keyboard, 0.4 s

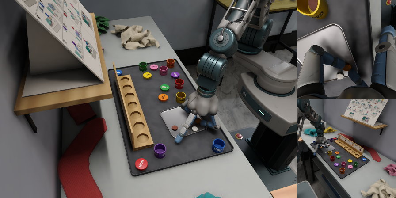R 181 651 545, -3 100 -3, 71 0 -70, 17, tips 0 -18 127, 121 0 141, 0 18 127, -121 0 141. Base. Camera 650, -1 69 73, 100 1 0

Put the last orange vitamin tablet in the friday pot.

> r11 x1 ring 3 0 3
